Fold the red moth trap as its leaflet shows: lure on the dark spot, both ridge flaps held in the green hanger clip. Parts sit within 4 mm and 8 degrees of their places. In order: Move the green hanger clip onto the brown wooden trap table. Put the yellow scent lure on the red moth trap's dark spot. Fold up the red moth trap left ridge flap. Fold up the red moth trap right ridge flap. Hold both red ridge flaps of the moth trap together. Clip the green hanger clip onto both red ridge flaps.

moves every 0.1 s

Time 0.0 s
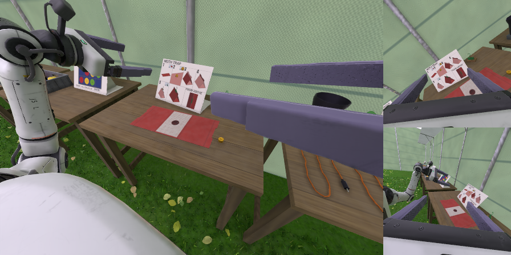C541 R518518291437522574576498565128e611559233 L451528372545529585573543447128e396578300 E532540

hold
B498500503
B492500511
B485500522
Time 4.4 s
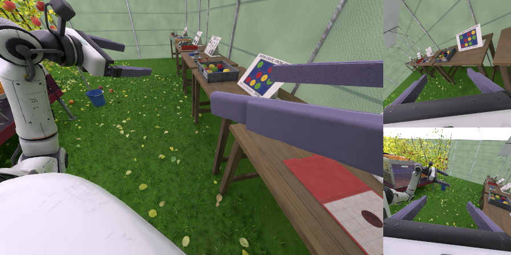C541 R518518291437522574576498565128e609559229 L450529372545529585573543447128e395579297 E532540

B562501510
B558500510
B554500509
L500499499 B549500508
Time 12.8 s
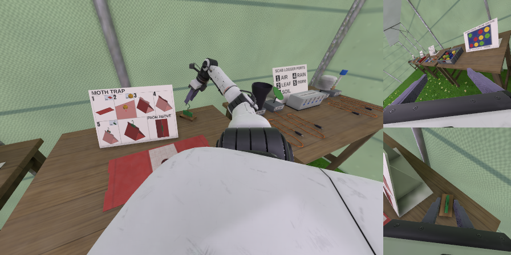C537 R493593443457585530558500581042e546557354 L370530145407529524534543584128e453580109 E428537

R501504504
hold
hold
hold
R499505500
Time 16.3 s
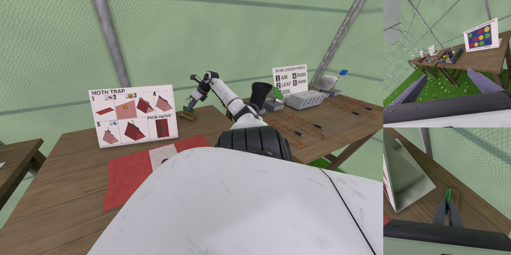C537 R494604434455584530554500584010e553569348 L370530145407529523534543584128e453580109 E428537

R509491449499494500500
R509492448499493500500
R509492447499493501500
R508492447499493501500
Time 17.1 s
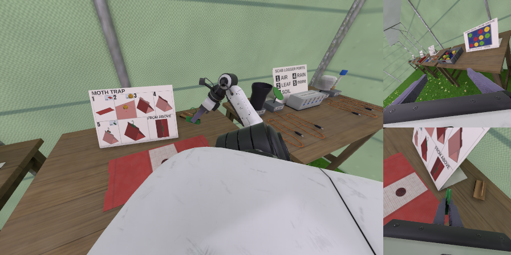C537 R501597390449583522538499592010e569586326 L370530145407529523534543584128e453580109 E428537

R476496465499493501500e512492495
R462498473499493501500e501492507
R453500478499493501500
R450499480500493501500
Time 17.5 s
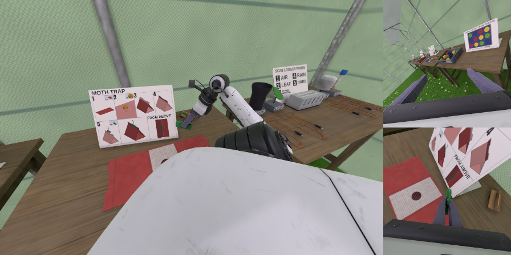C537 R486595377447583516529500596010e570582328 L370530145407529523534543584128e453580109 E428537

R450499481500493501500
R450499481500493502500
R449499481500493502500e479490524
R449499481500494502500e477486525
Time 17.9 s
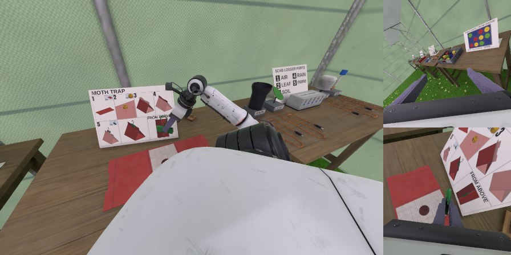C537 R464595369445583511519500598010e562577339 L370530145407529523534543584128e453580109 E428537

R451499481500494502500
R455499479500494501500
R463499477500496501500
R472499477
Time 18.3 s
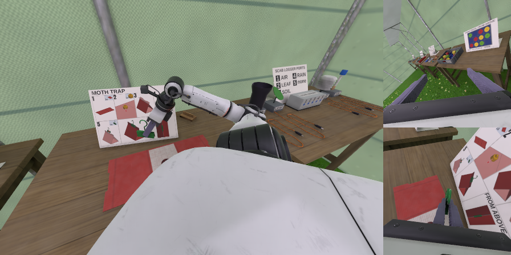C537 R445595359444583507512500599010e553566349 L370530145407529523534543584128e453580109 E428537

R483499483500499502500
R492499490
R497499496
hold
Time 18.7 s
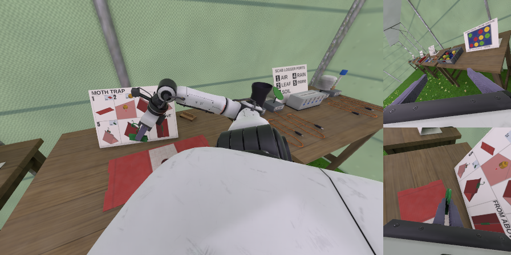C537 R440595354443582506511500599010e550563351 L370530145407529523534543584128e453580109 E428537

hold
hold
B499500498
B497500490
B494500479
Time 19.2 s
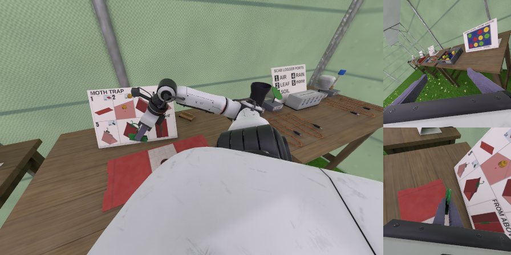C537 R440595354443582506511500599010e551562352 L370530145407529524535543584128e453580109 E428537

R501500501 B491500469
L500499501 B488500459
L500500501 B486501450
R501500500 L500500501 B483501442
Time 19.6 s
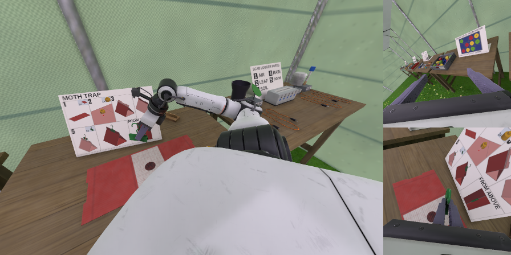C537 R440595354443582506511500599010e551563351 L370530145407529523534543584128e453580109 E428537

B481501435
B480501430
R501500501 B479502426
L500500500 B478502423
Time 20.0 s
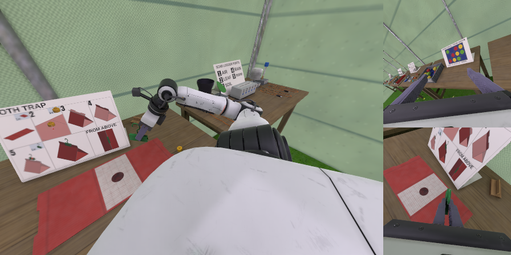C537 R441595354443582506511500599010e551563351 L370530145407529523534543584128e453580109 E428537

B478502422
B478501423
B479501425
L500500500 B480502428
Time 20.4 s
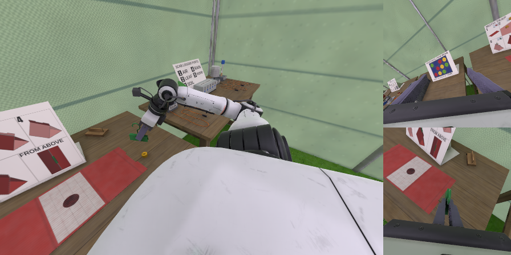C537 R441595354443582506511500599010e551563351 L370530145407529523534543584128e453579108 E428537

B481502433
B483501440
B485500447
R499500500 B487500456
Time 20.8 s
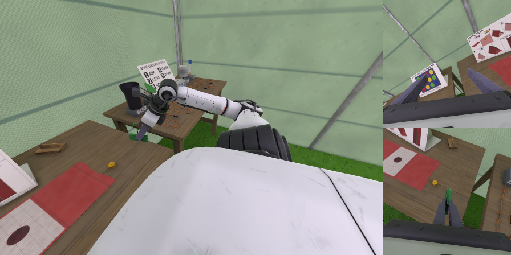C537 R441595354442582506511500599010e551563351 L370530145407529523534543584128e453579108 E428537

R499500499 L500501499 B490500465
B493501475
R499500499 L500501499 B496500486
R498500499 L500500498
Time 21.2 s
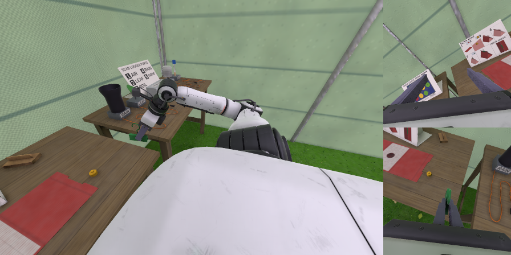C537 R441595354443582506511500599010e551563351 L370530145407529523534543584128e453580109 E428537

hold
L500500500
hold
hold
hold
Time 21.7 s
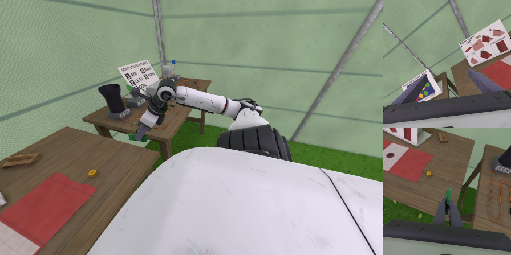C537 R440595354443582506511500599010e550562352 L370530145407529524534543584128e453580109 E428537

hold
E504500
E521501
E548503
E580505
